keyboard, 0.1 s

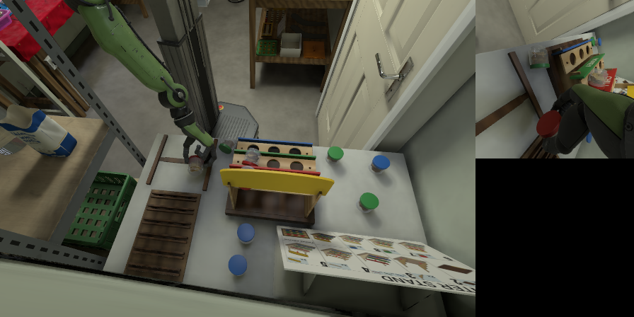R -173 648 387, -31 77 -56, 94 35 -3, 45, tips 15 16 124, 24 76 125, 6 77 125, -10 42 56. Base. Camera 741, -5 85 52, 100 6 0

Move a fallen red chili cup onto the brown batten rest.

> a7 f6 w1 i2 q1 l1 x15
